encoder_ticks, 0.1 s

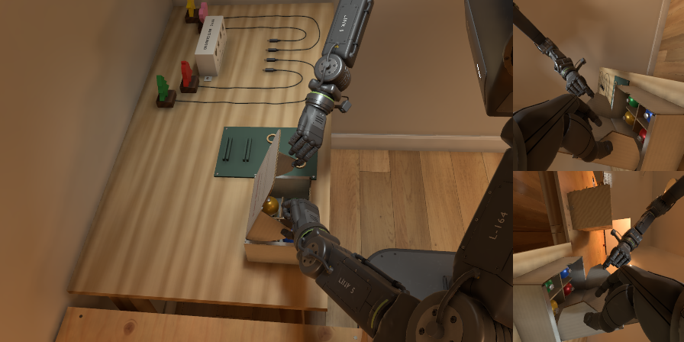R joints 49 45 -100 105 -30 -6 33, 422 -31 166, 62 29 -73, -22 96 19, 17, tips 12 19 105, 13 60 105, 5 36 63, -9 33 55, -18 32 50. L joints 44 60 -93 103 2 11 -2, 422 140 165, 62 -29 -73, 21 96 -20, 16, tips 13 -19 104, 12 -59 105, 5 -36 62, -8 -34 56, -18 -33 51. Torso joints 932. Base. Camera 344 646 983, 15 -61 -78, -99 -12 -10
2605,2562,914,3239,1707,1979,2427,17,12,19,105,13,60,105,5,36,63,-9,33,55,-18,32,50,2544,2730,987,3223,2065,2169,2027,16,13,-19,104,12,-59,105,5,-36,62,-8,-34,56,-18,-33,51,932,0,0,2048

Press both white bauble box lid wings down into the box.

2611,2553,915,3225,1712,1986,2429,17,12,19,105,13,60,105,5,36,63,-9,34,54,-18,32,49,2559,2721,978,3213,2064,2170,2036,16,13,-19,104,12,-60,105,6,-36,62,-9,-34,56,-18,-33,51,932,0,0,2048
